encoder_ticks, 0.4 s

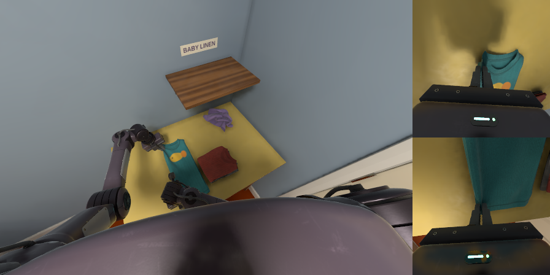R joints 2 5 -64 94 1 -93 46, 257 70 36, 3 -9 -100, 29 -95 9, 4. L joints 28 6 3 52 -58 -67 68, 570 175 36, 8 -26 -96, 28 -92 28, 4. Torso joints 867. Base. Camera 124 -11 765, 54 -10 -83, -18 -98 0
2065,2108,1323,3114,2061,987,2567,4,2371,2115,2083,2640,1384,1285,2821,4,867,0,0,2048

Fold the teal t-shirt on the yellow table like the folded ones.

2069,2080,1312,3062,2065,1017,2574,1,2368,2136,2075,2618,1402,1307,2796,1,867,0,0,2048
